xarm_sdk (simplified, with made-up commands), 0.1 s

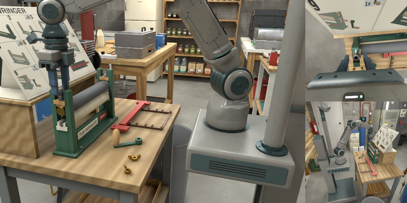R 562 257 231, 1 0 -100, 1 -100 0, 44. Base. Camera 92 895 461, 25 -91 -34, -96 -27 2
arm.set_servo_cartesian([561.7, 256.9, 230.7, -179.8, -0.3, 0.3])
arm.set_gripper_position(339)
base.move(0.0, 0.0, 0.0)

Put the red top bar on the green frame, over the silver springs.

arm.set_servo_cartesian([552.0, 237.5, 260.9, -180.1, 1.8, -5.0])
